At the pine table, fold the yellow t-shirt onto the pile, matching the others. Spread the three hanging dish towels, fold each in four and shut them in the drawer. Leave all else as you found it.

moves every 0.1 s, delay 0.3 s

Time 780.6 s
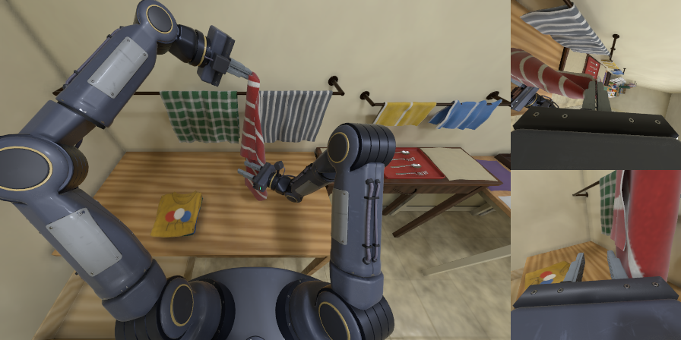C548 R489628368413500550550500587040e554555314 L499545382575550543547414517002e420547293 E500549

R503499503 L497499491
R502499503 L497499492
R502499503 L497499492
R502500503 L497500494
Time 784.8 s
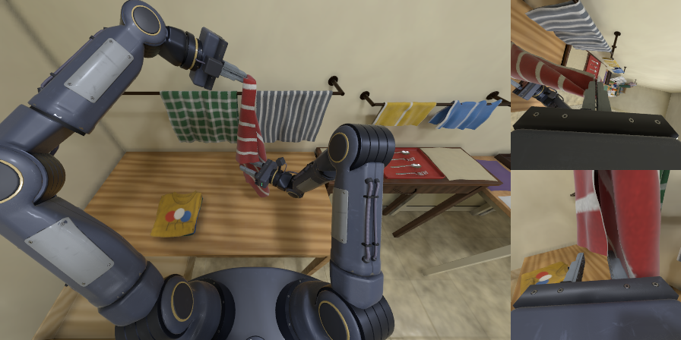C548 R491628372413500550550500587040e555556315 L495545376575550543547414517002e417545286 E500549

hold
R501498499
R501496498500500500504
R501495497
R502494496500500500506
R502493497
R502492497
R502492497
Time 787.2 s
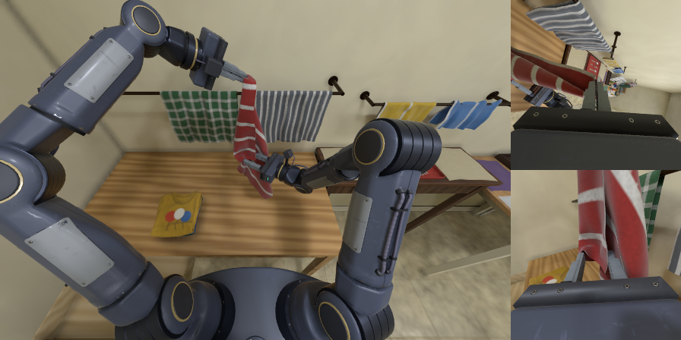C548 R496615369413500550550500587039e561547304 L495545376575550543547414517002e417545287 E500549

R502496499
hold
R501499499
hold
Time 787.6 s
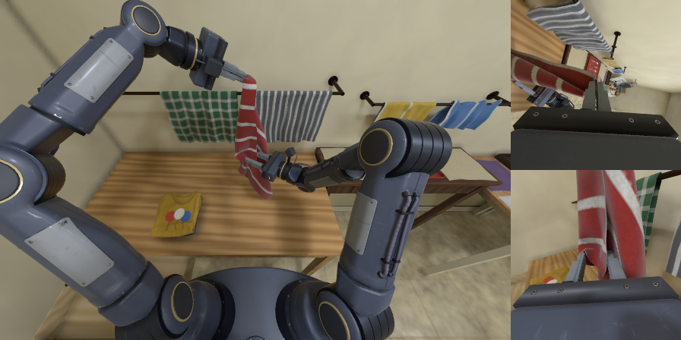C548 R497613369413501550550500587036e562545302 L495545376575550543547414517002e417545287 E500549

hold
hold
hold
hold
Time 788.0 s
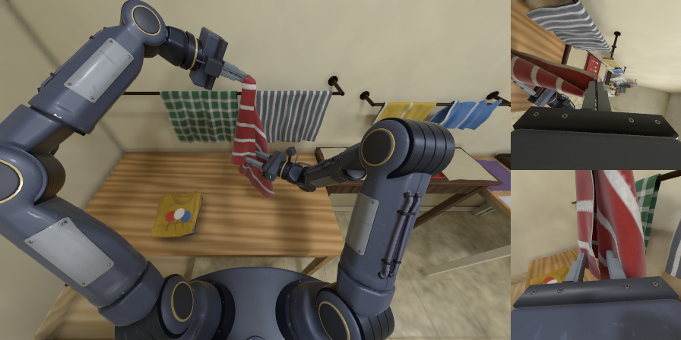C548 R498613369413500550550500587036e563545302 L495545376575550543547414517002e417545287 E500549

hold
hold
hold
hold
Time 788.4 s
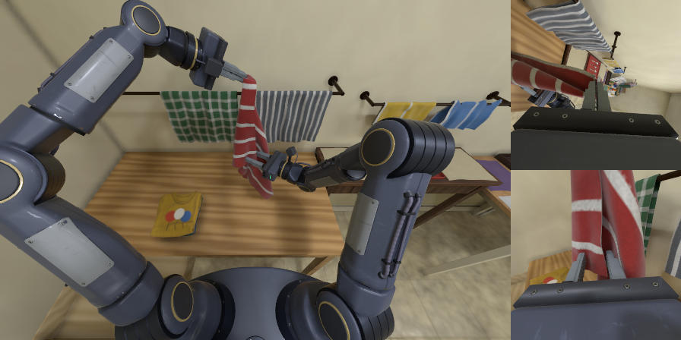C548 R498613369413500550550500587036e563545302 L495545376575550543547414517002e417545287 E500549

hold
hold
hold
hold
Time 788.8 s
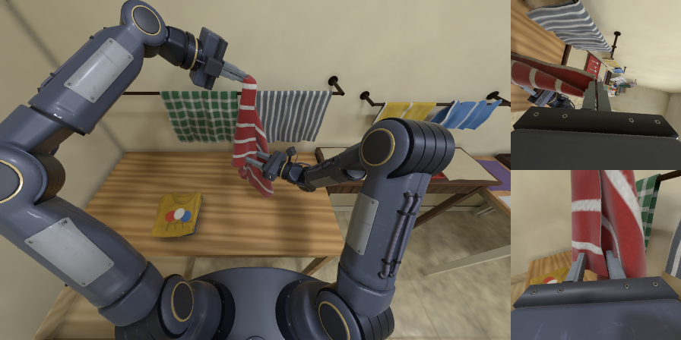C548 R498613369413500550550500587036e563545302 L495545376575550543547414517002e417545287 E500549

hold
hold
hold
hold
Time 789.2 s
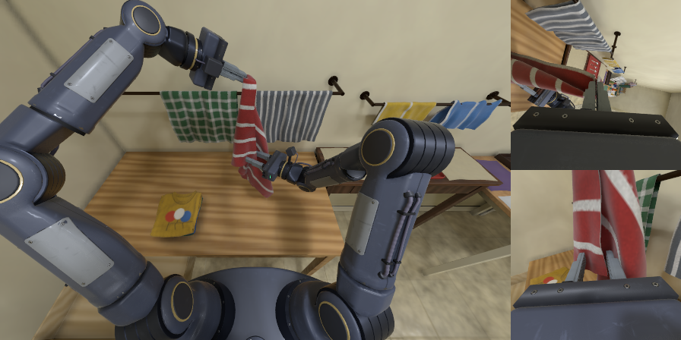C548 R498613369413500550550500587036e563545302 L495545376575550543547414517002e417545287 E500549

hold
hold
hold
hold
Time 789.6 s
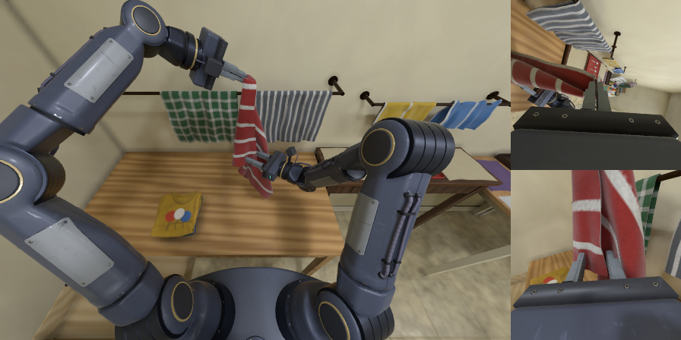C548 R498613369413500550550500587036e563545302 L495545376575550543547414517002e417545287 E500549

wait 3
R500499499501500500497
R500499498
R500499498500499501492
R500499498500498501494
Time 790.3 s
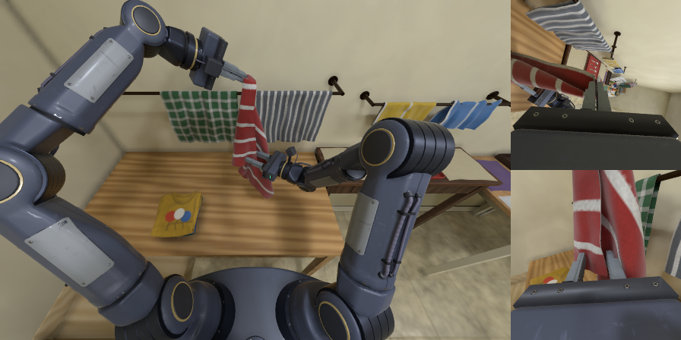C548 R498613369413500550550500587036e563545302 L495545376575550543547414517002e417545287 E500549

R500500498500497500497
R500499497500497500500
R500499497500497500492
R500499497500497500500
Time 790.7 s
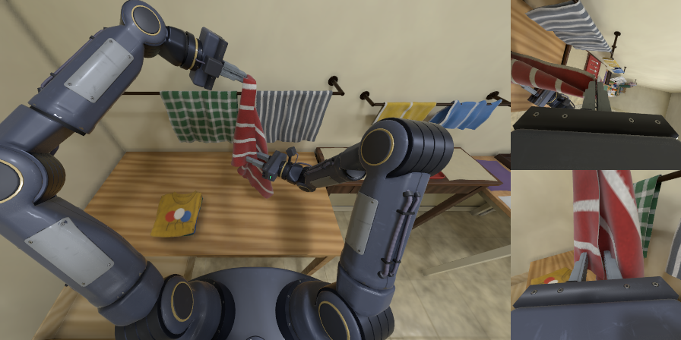C548 R497613369413500549549500587028e563546302 L495545376575550543547414517002e417545287 E500549

R500499497500497500495e497501502
R499499497500497500500
R499500497500496500495
R500500497500496500500
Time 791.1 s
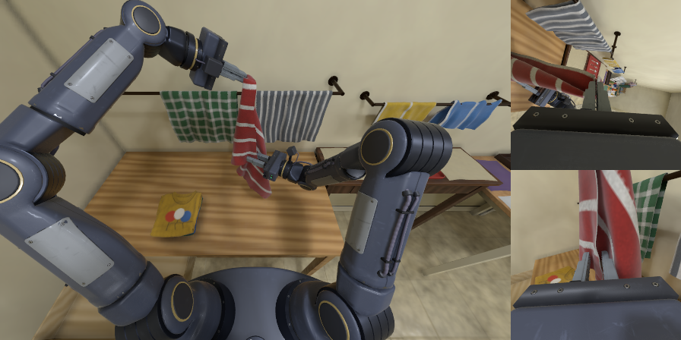C548 R497613368411500545545500589020e563546303 L495545376575550543547414517002e417545287 E500549

R500500497500497500500
R500499497500497500500
R499499497500497500490
R500499497500497500500
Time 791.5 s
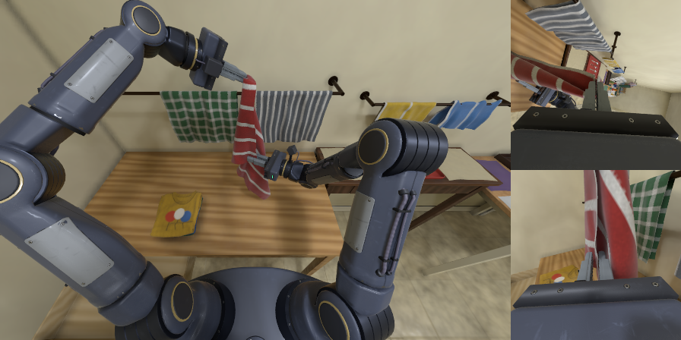C548 R497613367408500540540500592010e562546304 L495545376575550543547414517002e417545287 E500549

R499499497500497500500
R500499498
R500499498501499500500
hold
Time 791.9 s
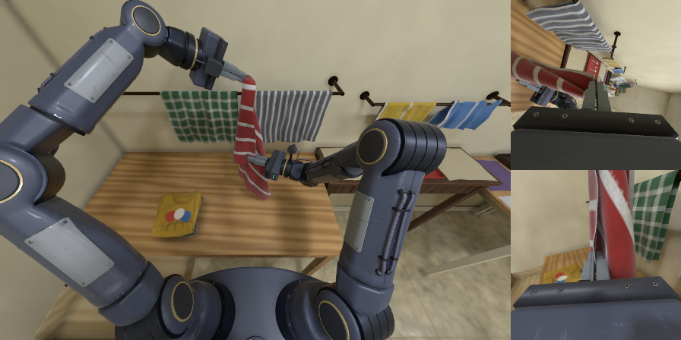C548 R497613367407500536536500593002e563547304 L495545376575550543547414517002e417545287 E500549

R500499498500499500500
hold
hold
hold
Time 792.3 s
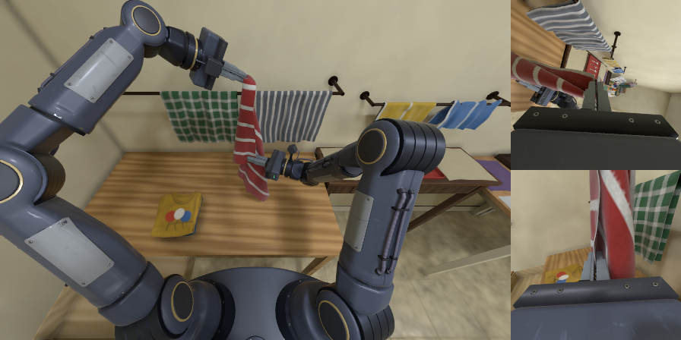C548 R497613366406500535535500594002e563547304 L495545376575550543547414517002e417545286 E500549

hold
hold
hold
hold
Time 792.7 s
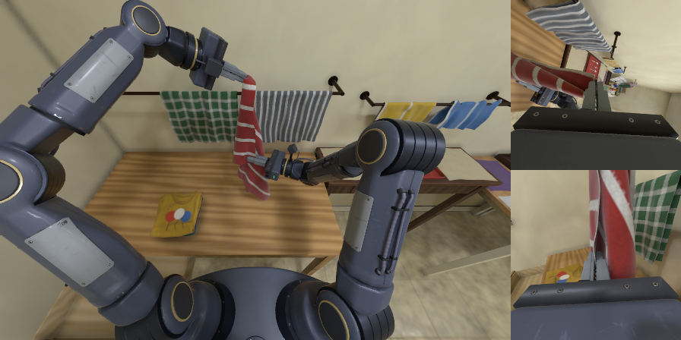C548 R496613366406500534534500594002e563547304 L495545376575550543547414517002e417545287 E500549

hold
hold
hold
hold
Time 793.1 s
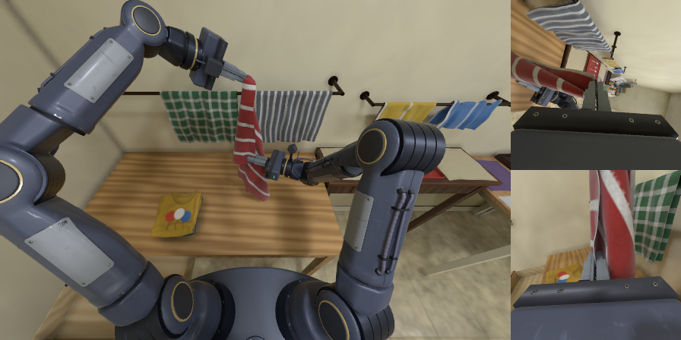C548 R496613366406500534534500594002e563547304 L495545376575550543547414517002e417545287 E500549

hold
hold
R499499496499501499500 L500500499
R497498493497503499500 L499500499
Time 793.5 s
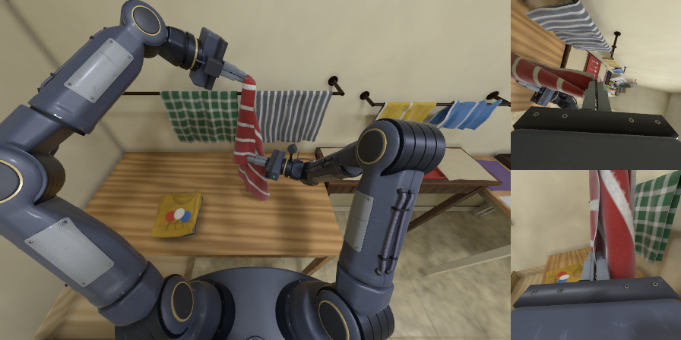C548 R496613366406500534534500594002e563547304 L495545376575550543547414517002e417545287 E500549

R495496489495504498500 L498500500500501501500
R494495486493505498500 L497500500500502501500
R493493483492505497500 L496501501
R493493482492506497500 L495500502500502500500
R492492481491506497500 L495500502500502501500
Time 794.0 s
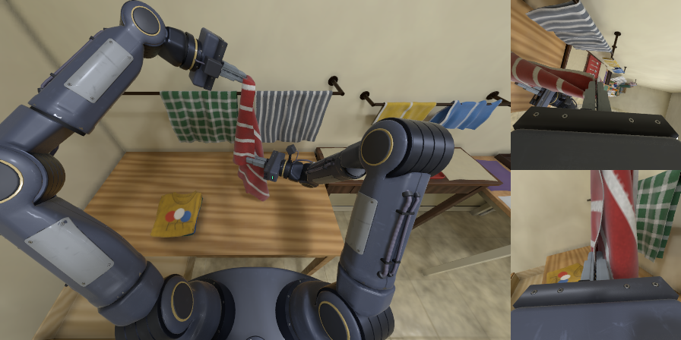C548 R495612364407503537537503593002e563545301 L495546376575550543548414517002e417545287 E500549

R492491481491506497500 L495501502500502501500
R491489480492506496500 L495501502500502501500
R491489479493506496500 L495502502500503501500
R491488479492505496500 L494502503500503501500
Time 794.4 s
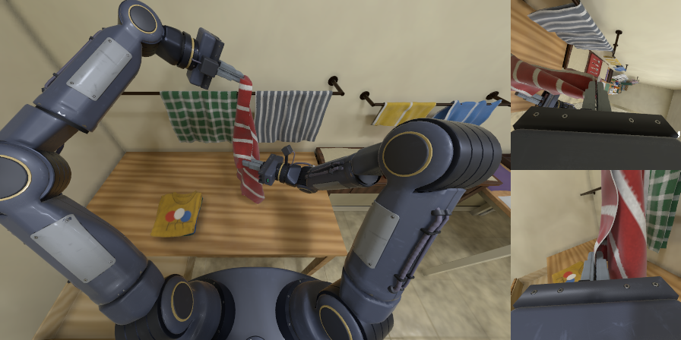C548 R492610357411511544545512588002e564539291 L493546378576551540549414516002e417547289 E500549

R491488481492505496500 L494502503500502501500
R491486481493505497500 L494501504500502501500
R492486481494505497500 L494501503500502501500
R492485481493505497500 L493502504500503501500
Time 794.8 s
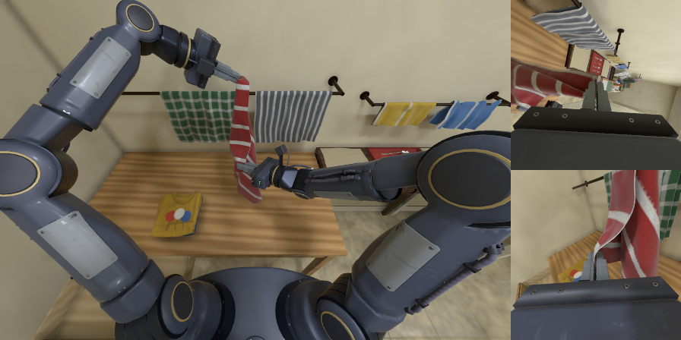C548 R489605349416521549553519582002e567534278 L491547379577552537551415514002e417548292 E500549

R492485481493505497500 L493502503500503501500
R493484482494505498500 L493502504500502501500
R493483483494504498500 L493502504500502501500
R493483483494504498500 L493502504500502502500
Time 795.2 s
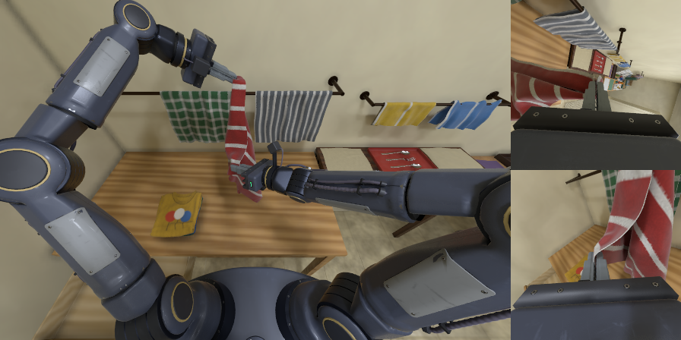C548 R485600342421530553560525576002e572532266 L488548381577553535553416512002e417550295 E500549

R494482484494504499500 L493502504500502501500
R494481484493505499500 L493502504500502501500
R493481486492505499500 L493502504500503501500
R493480485492504499500 L493502504500503501500
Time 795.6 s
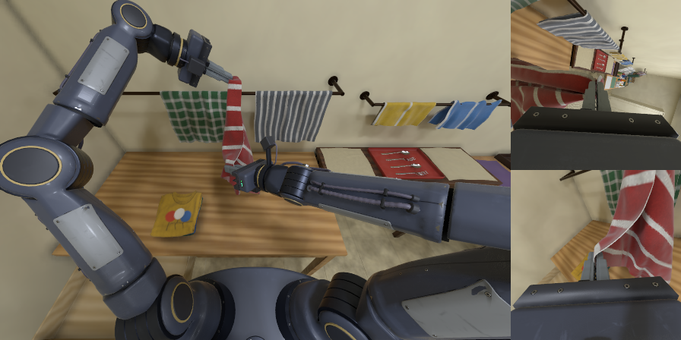C548 R482593335425538555565529570002e578533259 L484549384577555532555417510002e417552298 E500549

R493481486491504500500 L492503504500502501500
R493480486491504500500 L492502503500502501500
R493482488490504500500 L493502502500502501500
R494484491490504500500 L493503502500502501500
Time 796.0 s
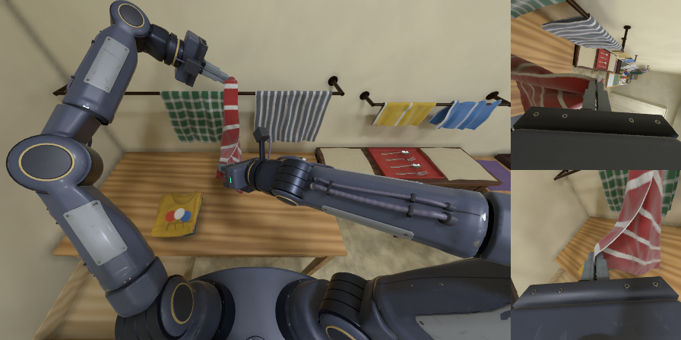C548 R479586330430545555571536561002e581534255 L481550386578556529556417508002e419554302 E500549

R495486493490504500500 L494502501500502501500
R495486493490504499500 L494502501500502501500
R495486493490504499500 L495502501500502501500
R495487493490504500500 L495503500500502501500
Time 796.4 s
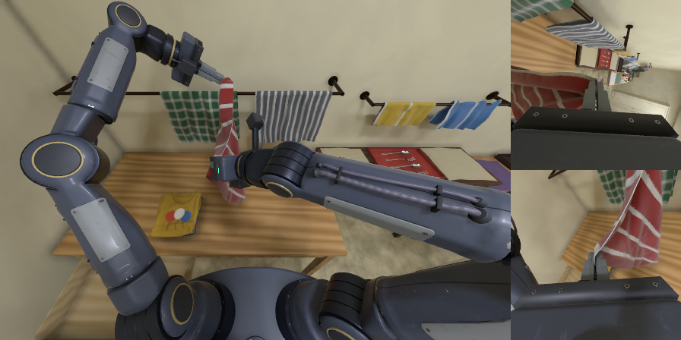C548 R477578325433552552574543552002e582534254 L478552387578557527557418507002e419556304 E500549

R495488494489504500500 L495502500500502501500
R495488494489504500500 L495503500500502501500
R496488494489503500500 L495503501500502501500
R496488494489503499500 L495503500500502501500
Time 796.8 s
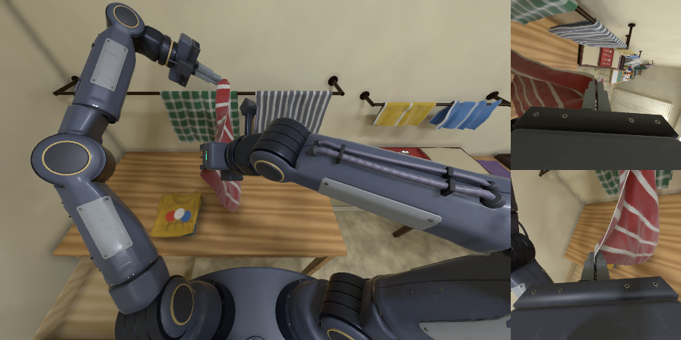C548 R474573323436560548577549541002e580533256 L476553388578558525558419505002e420557306 E500549

R496488495489503499500 L495502500500502501500
R495489496490503500500e491499512 L495503500
R496489496490503500500 L496503500500502501500
R497489497489503499500 L496503500
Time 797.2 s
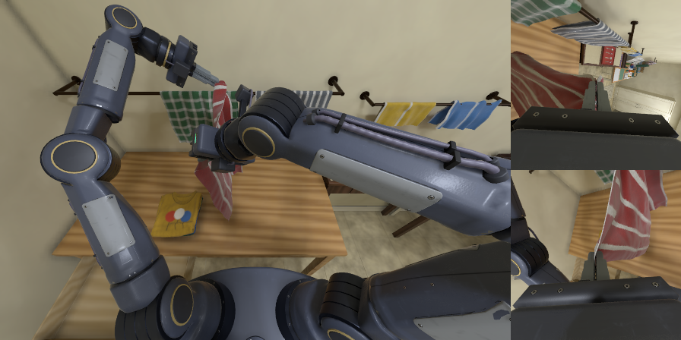C548 R472568321439568541579554528002e576532258 L473554389578558522559420503002e421559308 E500549

R496489496489502499500 L496502500500502501500
R495489496489502499500 L495503499500502501500
R495489497489502500500 L496503499500502501500
R496490497490502500500 L496503499
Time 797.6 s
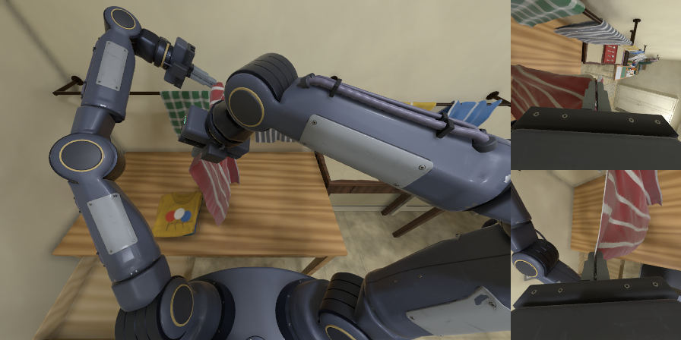C548 R471564320441574532581557517002e573532263 L471556390578559520560420502002e422560310 E500549

R498492498492502500500 L497502499500501501500
R498494498494502499500 L497501498
R499495499495501499500 L499501498
L500500498500501500500
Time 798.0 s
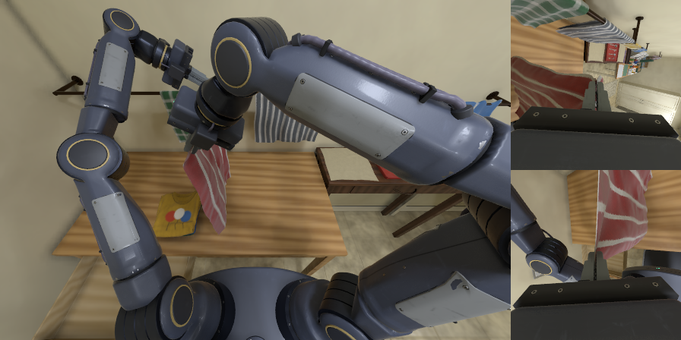C548 R468559319443579522581558505002e568531267 L469557390578560518561421501002e423561311 E500549

hold
hold
hold
hold
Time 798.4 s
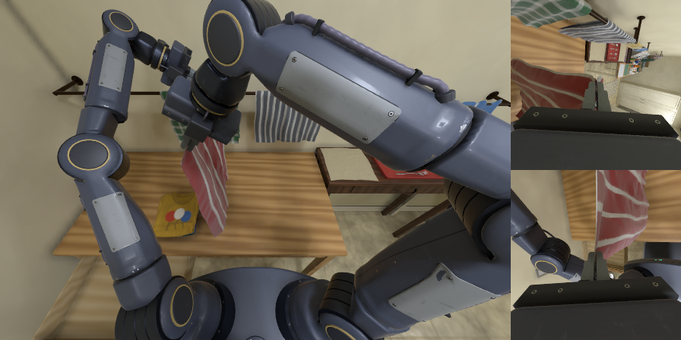C548 R468558319444581517582557500002e565531269 L468558390578561518561421500002e423562312 E500549

hold
hold
R502499498
hold
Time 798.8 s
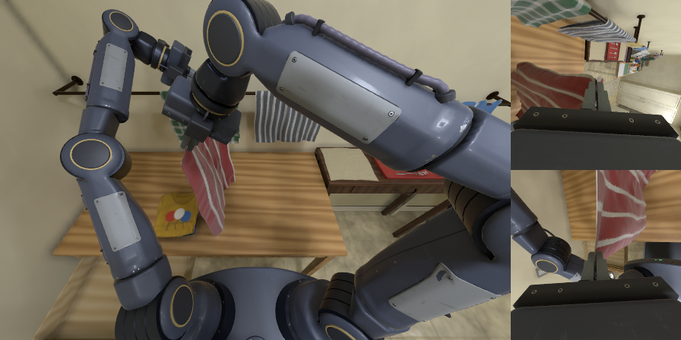C548 R468558319444581517582557500002e565531269 L468558390578561517561421500002e423562312 E500549

hold
hold
hold
hold
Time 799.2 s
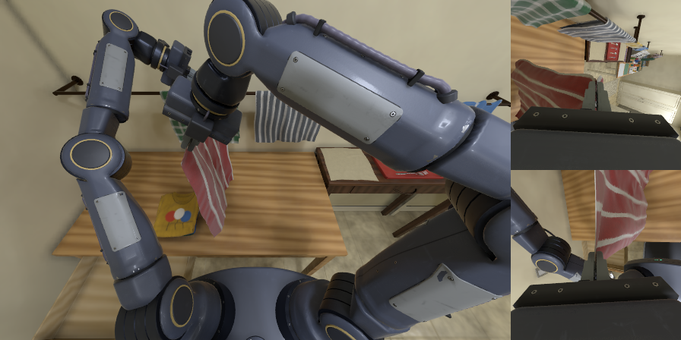C548 R468558318444581517582557500002e565531269 L468558390578561517561421500002e423562312 E500549

hold
hold
hold
hold
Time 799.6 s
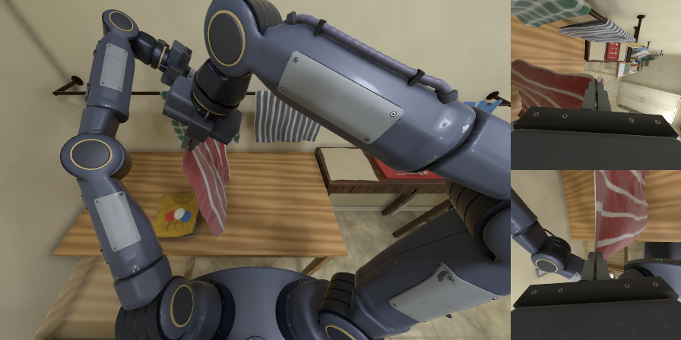C548 R468558318444581517582557500002e565531269 L468558390578561517561421500002e423562312 E500549

hold
hold
hold
hold
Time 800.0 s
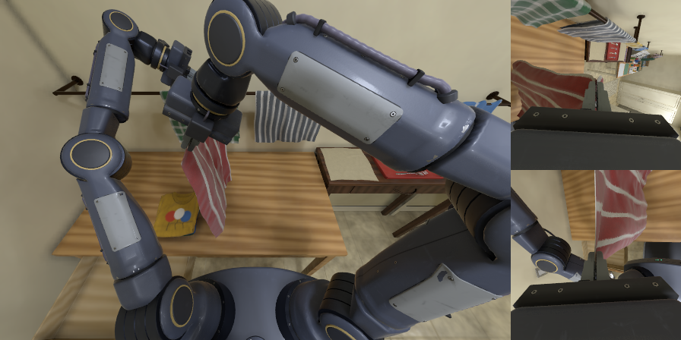C548 R468558318444581517582557500002e565531269 L468558390578561517561421500002e423562312 E500549

hold
hold
hold
hold
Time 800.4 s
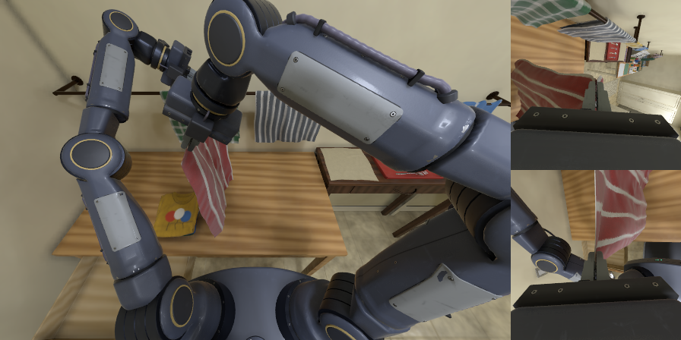C548 R468558318444581517582557500002e565531269 L468558390578561517561421500002e423562312 E500549

hold
hold
hold
hold
hold
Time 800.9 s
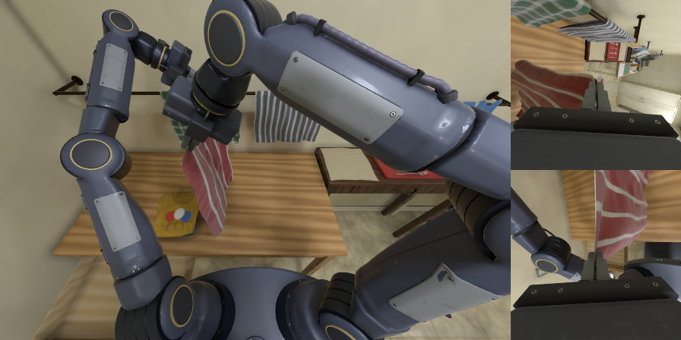C548 R468558318444581517582557500002e565531269 L468558390578561517561421500002e423562312 E500549

hold
hold
hold
hold
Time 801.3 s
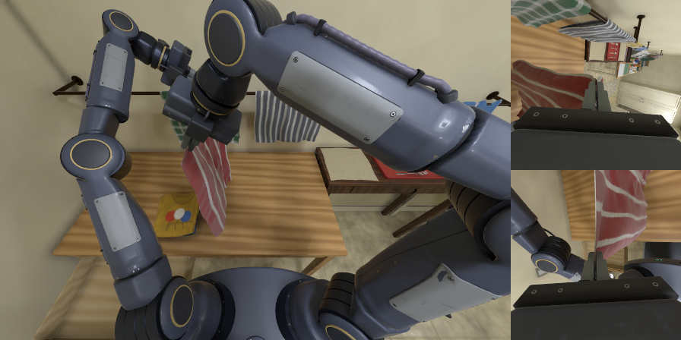C548 R468558318444581517582557500002e565531269 L468558390578561517561421500002e423562312 E500549

R503504498499500500500 L502504499500500501500
R505508498498499499500 L504508499
R507513498497498497500 L507513500499501502500
R509516497496498496500 L509516500499502503500
R511519497495498496500 L512519500498502503500
R513520497495497496500 L513520500498502503500e498506503
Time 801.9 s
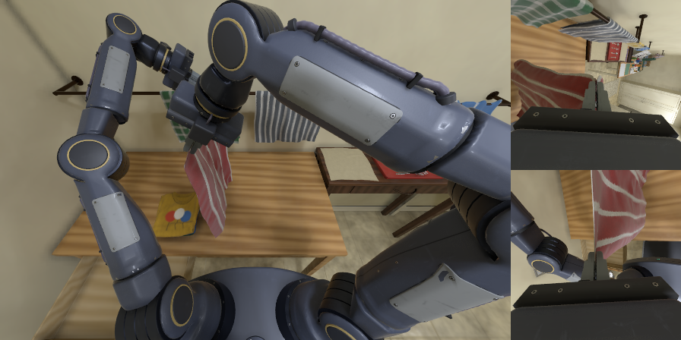C548 R469560318444582515583556500002e566531269 L469560390577561517562422500002e422562312 E500549

R514519497495497496500 L513519500499502503500e498506505
R515518497494497496500 L514518500499502504500
R516517498495497495500 L515517499499501504500
R516516498496498494500 L516515499499501503500
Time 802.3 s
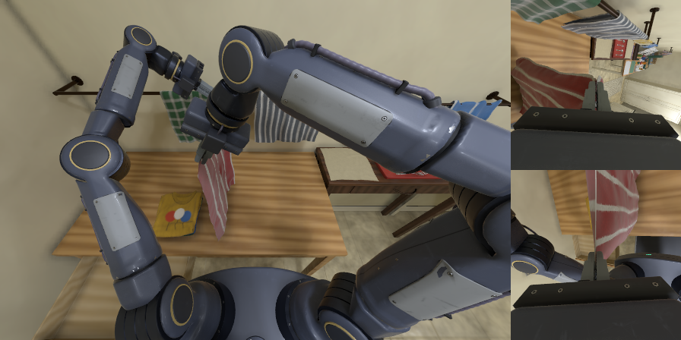C548 R473568318449585508586552500002e567532270 L473568391575565513565424500002e422563312 E500549

R517515498498499494500 L516514499500500503500
R519514498499499493500 L519513498500500504500
R521512498500500493500 L521511498500500504500
R521511498500500493500 L522510498500500504500
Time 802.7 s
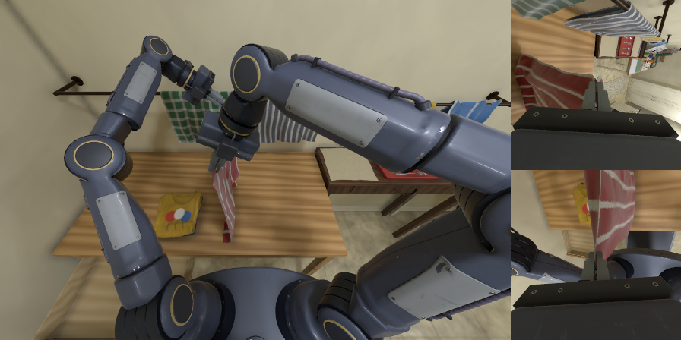C548 R478574317454589501589546500002e568532270 L478575391572568511568427500002e422564313 E500549

R522510499500500494500 L521511499500500503500
R522511499500500493500 L522511499500500503500
R522511499500500493500 L522512499500500504500
R521512498500500493500 L521512499501500504500
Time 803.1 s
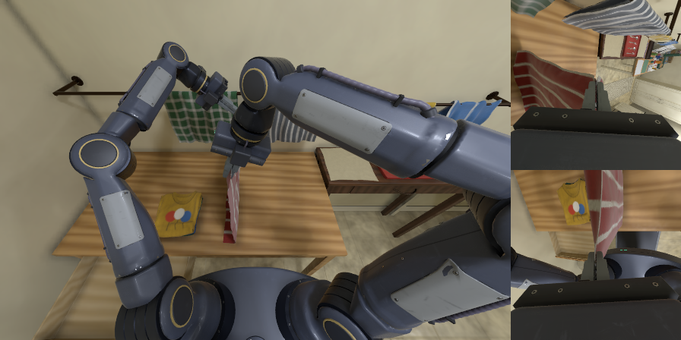C548 R486580317462593500593538500002e570532269 L486580391569572510572431500002e424564314 E500549

R520512498500500493500 L520511498501500503500
R519513498500500493500 L519512498500500503500
R518514499500500494500 L518513499500500503500
R518515499500500494500 L518515499500500503500
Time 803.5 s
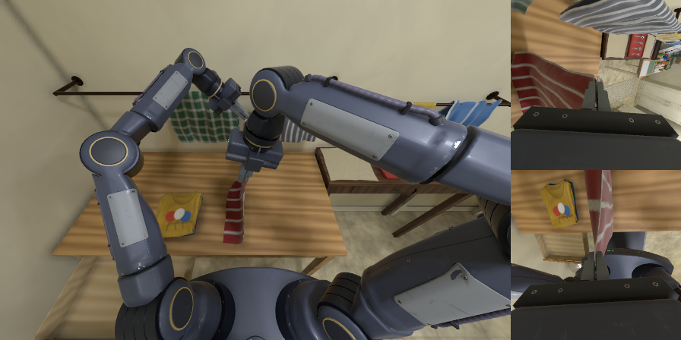C548 R496586317472596500596528500002e572532267 L496586391565575510576435500002e428563316 E500549

R518515499500500493500 L517515498500500503500
R518515498500500493500 L516515499500499503500
R517516498500500493500 L517516499501500503500e509505507
R517516498500500494500 L517516499501500503500e509506507
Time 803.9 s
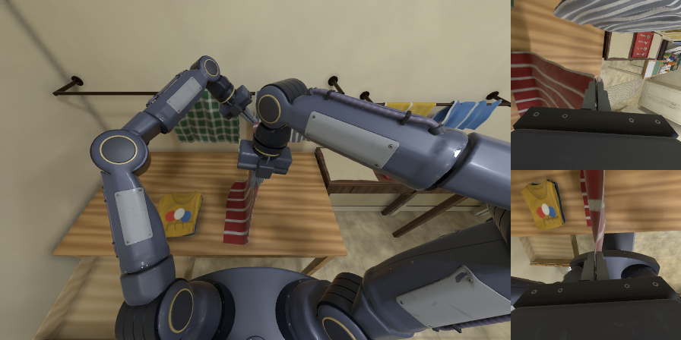C548 R504592317481598500598519500002e573532265 L504592391562578510579438500002e432564317 E500549

R516517499500500494500 L516516499500500503500
R516517499500500493500 L516516498500500503500
R516517499500500493500 L516517498500500503500
R516517498500500493500 L516517499500500503500
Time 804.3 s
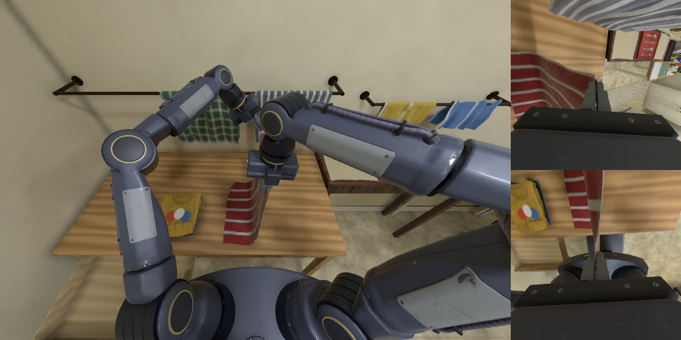C548 R511598317490599500599510500002e574532265 L511599391558581510581442500002e435565319 E500549

R516517498500500494500 L516516499501500503500
R516516499500500494500 L516516499501500503500
R516516499500500494500 L516517499500499503500
R516517499500500494500 L516517499500499503500
